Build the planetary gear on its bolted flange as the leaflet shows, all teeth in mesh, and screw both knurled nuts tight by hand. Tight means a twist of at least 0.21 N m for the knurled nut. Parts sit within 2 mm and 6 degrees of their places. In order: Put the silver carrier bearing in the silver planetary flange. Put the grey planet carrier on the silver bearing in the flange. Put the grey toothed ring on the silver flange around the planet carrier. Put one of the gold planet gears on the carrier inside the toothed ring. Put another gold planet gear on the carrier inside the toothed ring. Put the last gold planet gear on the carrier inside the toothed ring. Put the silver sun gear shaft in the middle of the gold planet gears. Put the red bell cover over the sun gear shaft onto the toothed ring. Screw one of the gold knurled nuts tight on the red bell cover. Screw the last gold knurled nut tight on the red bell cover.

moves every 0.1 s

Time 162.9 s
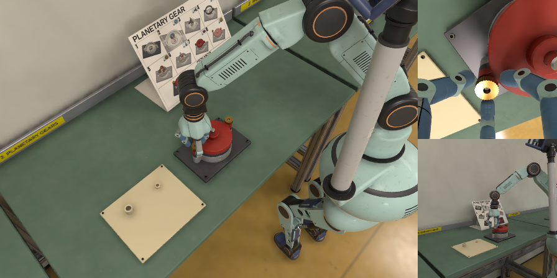C554 R486718403500600501598500482035t500475647i522513647m478513647e557606412

R500500500500487500500
hold
hold
Rt500506500i496497500m504497500
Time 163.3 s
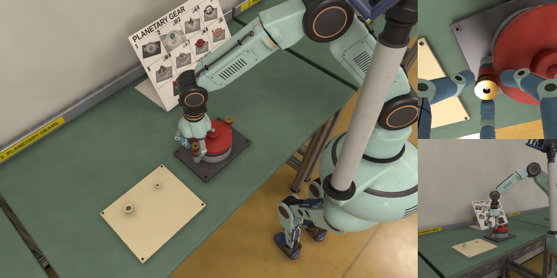C554 R486718403500600501600500493035t500475647i522513647m478513647e557606412

hold
Rt500506500i495497500m504497500
Rt500501500i495498500m504497500
R500500500500504500500i495498500m501500500
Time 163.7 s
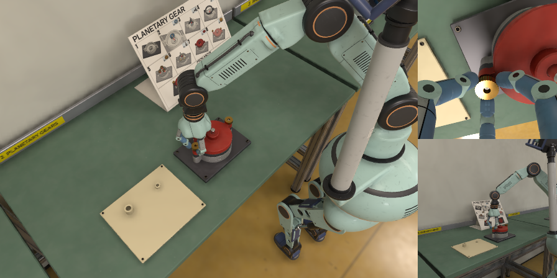C554 R486718403500600501600500493025t500479648i517510647m482511647e557606412

R500500500500525500500t500505498i497498498m504498498
R500500500500547500500t500511496i491495495m510494495
R500500500500557500500t500514494i486493492m514490492
R500500500500560500500t500515493i483492491m516488491
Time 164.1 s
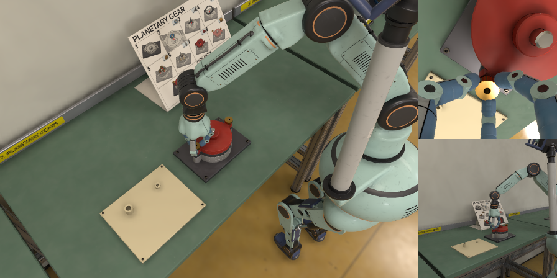C554 R486718403500600501572500431022t500481647i516509646m483512646e557606412

R500500500500560500500m515487491
R500499499500560500500
R500499500500561501500
R499499500500561501500
